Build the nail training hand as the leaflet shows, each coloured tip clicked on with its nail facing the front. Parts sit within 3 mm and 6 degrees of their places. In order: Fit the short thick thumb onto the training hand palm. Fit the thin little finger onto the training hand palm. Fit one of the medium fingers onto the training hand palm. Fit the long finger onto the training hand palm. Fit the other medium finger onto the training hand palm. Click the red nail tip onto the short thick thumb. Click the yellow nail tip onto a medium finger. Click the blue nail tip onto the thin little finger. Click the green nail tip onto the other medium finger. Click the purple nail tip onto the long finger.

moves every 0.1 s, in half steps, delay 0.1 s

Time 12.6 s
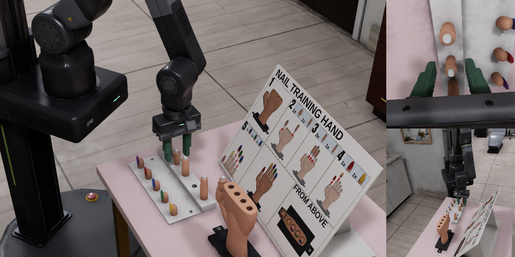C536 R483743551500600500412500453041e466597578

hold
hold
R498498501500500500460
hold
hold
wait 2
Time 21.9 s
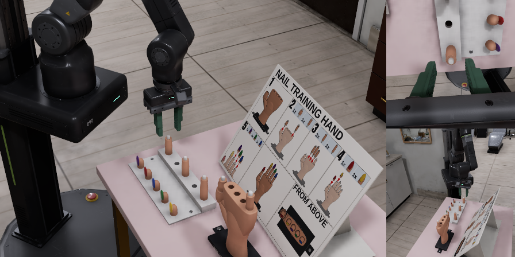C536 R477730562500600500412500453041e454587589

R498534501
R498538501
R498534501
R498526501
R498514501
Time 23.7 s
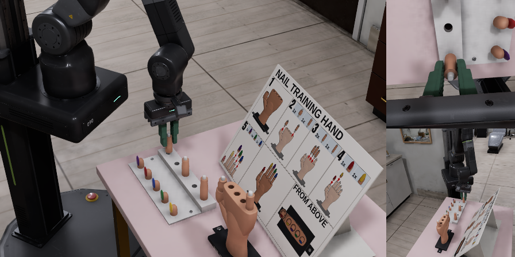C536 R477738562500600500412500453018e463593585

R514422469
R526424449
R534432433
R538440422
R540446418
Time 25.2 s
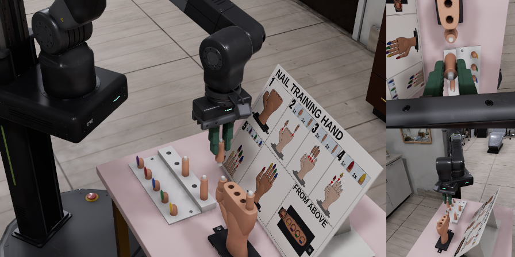C536 R508696499500600500412500453018e457596567

R541484417
R538496425
R526512446
R515520470
R505512491
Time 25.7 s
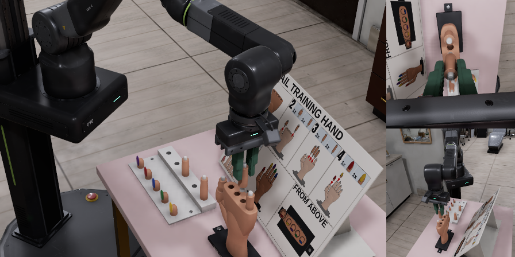C536 R518696479499600501412500453018e466612552

hold
hold
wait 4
R498498504
hold
hold
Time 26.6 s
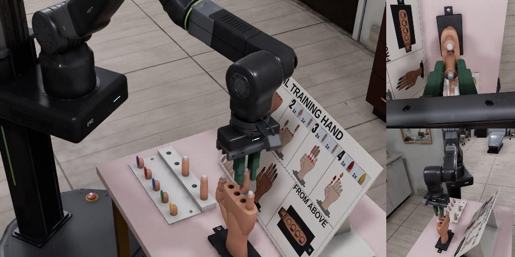C536 R519697478500600500412500453018e467613551

hold
R500506503
R500516503
R500520503
R498518501
R497518502
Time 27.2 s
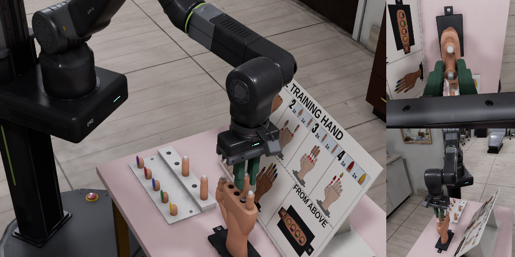C536 R519701478500600500412500453018e468614551

R498518504
R500514503
R500508503
R500504503
hold
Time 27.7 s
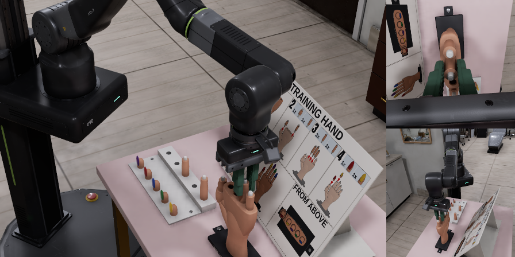C536 R519705478500600500412500453018e468615550

hold
R500502503500500500523
hold
hold
hold
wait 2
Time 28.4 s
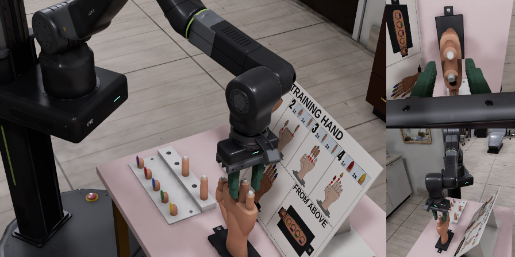C536 R519705478500600500412500453041e468616550

hold
hold
R497476502
R497452505
R493436513
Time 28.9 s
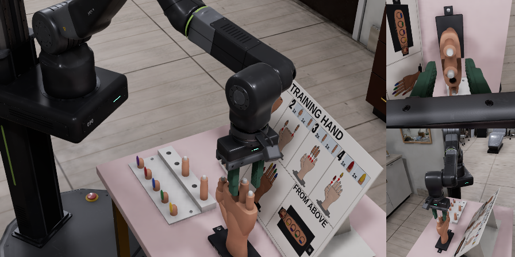C536 R519702478500600500412500453041e468615551

R489436524
R482458539
R478488553
R474524564
R469550570
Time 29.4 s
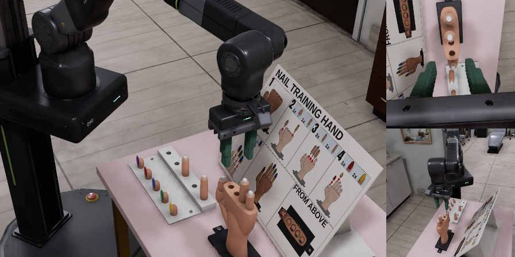C536 R514692488500600500412500453041e462605558

R464564574
R464568574
R467570574
R467572572
R469572568
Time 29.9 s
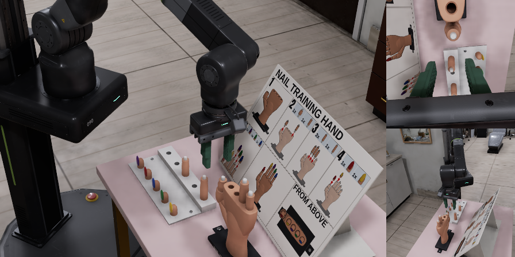C536 R505711508500600500412500453041e459597566

R472568558
R479556542
R489542524
R494522512
hold
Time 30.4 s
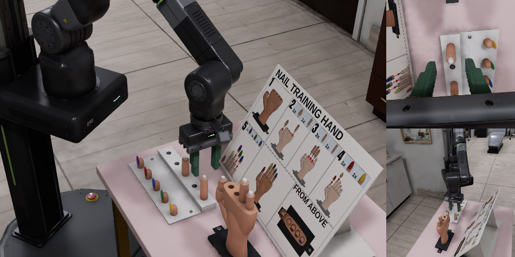C536 R500727520500600500412500453041e462599568

R498498501
hold
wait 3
R499498498
hold
hold
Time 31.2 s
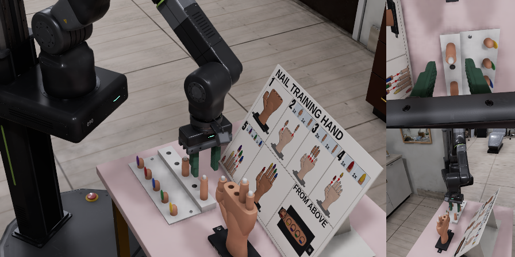C536 R500727519500600500412500453041e462599568

hold
R498512504
R498526504
R498534501
R498536501
R498532501
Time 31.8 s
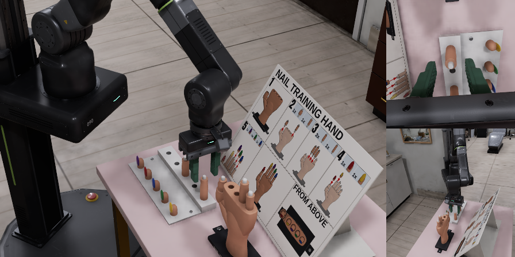C536 R499732520500600500412500453041e465602566

R498526501
R500514500
hold
hold
R498498501500500500460
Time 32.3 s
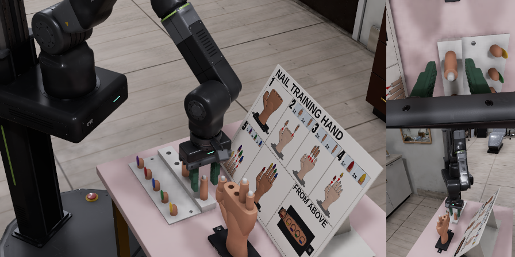C536 R499738519500600500412500453041e468605564

hold
hold
hold
hold
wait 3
R498478501
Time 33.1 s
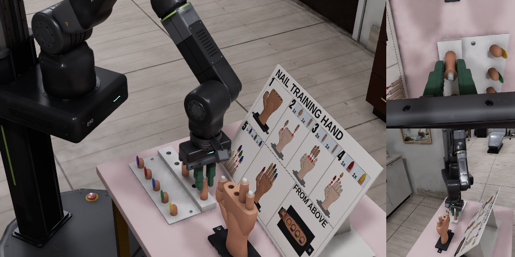C536 R499738519500600500412500453017e468605564

R498456501
R498434501
R502416499
R504404492
R504402486
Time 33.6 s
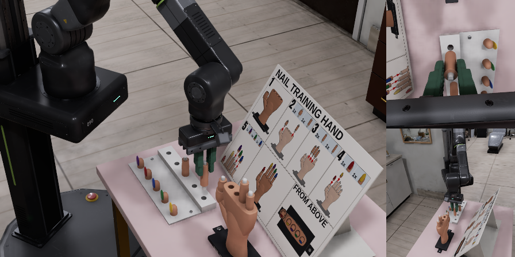C536 R500725519500600500412500453017e461598569

R510404477
R516410465
R523422449
R529436437
R533456423
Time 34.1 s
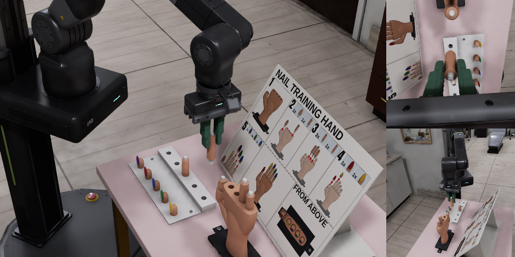C536 R504699510500600500412500453017e454592571

R536472416
R535484419
R533492426
R525504447
R514512469
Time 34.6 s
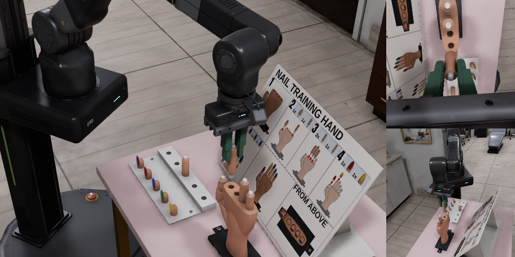C536 R514692488499600501412500453017e462604559

R506506488
R502500499
hold
hold
hold
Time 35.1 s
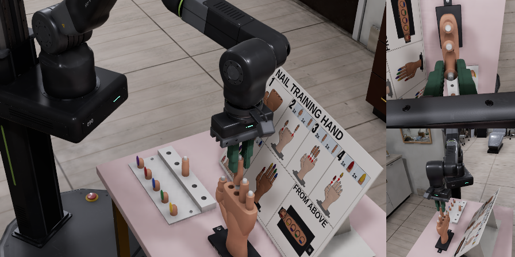C536 R516694483500600500412500453017e464608555

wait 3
R498508504
R498518504
R500520503
R500518503
R500518503
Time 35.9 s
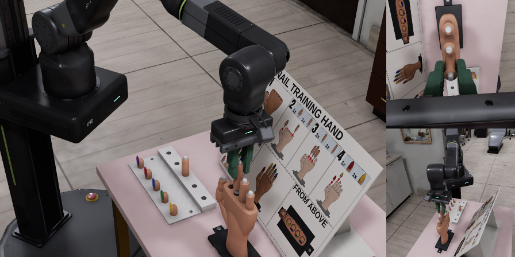C536 R516698484500600500412500453017e465608555

R500518503
R500512503
R500508503
hold
hold
R498502504500500500523
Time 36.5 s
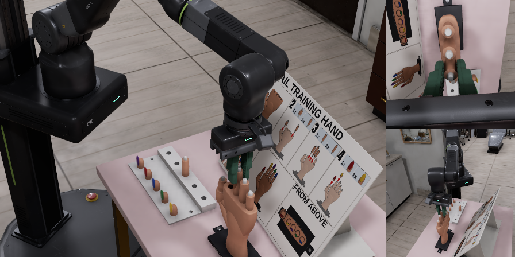C536 R516701484500600500412500453017e465610554

hold
hold
hold
R498498501
hold
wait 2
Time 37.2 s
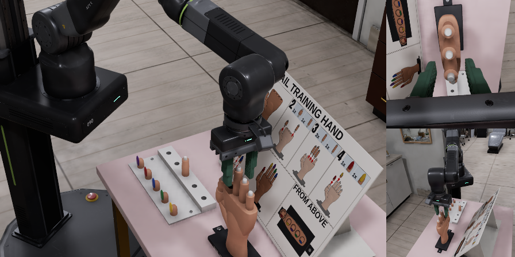C536 R516702484500600500412500453040e466610554

R500478503
R498456504
R494438512
R490434520
R486452531
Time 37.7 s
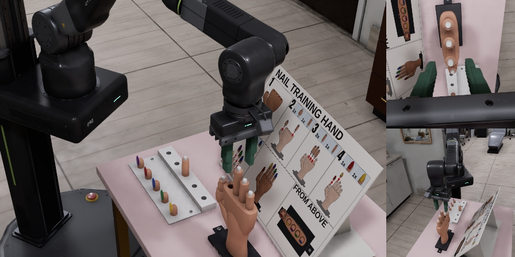C536 R515692485500600500412500453040e464607556

R479482542
R474514554
R469540565
R466552573
R462556575
